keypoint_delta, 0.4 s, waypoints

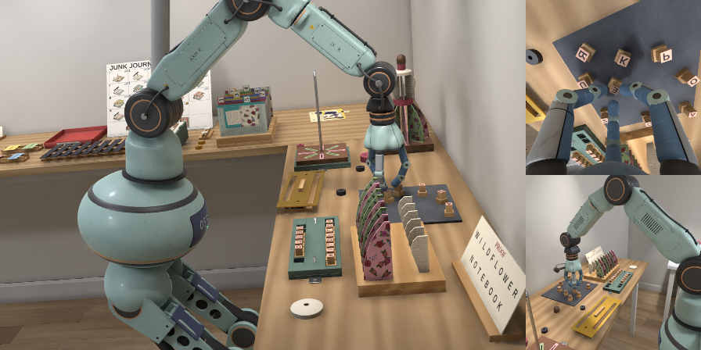R 236 547 1497, 0 100 1, 55 1 -83, 22, tips 0 -19 146, 17 9 147, -17 10 147. Base. Camera 604, -4 31 95, 99 11 0

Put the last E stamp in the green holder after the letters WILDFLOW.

R500517500498500504502500496t500499500i500500500m500499500 B500500500
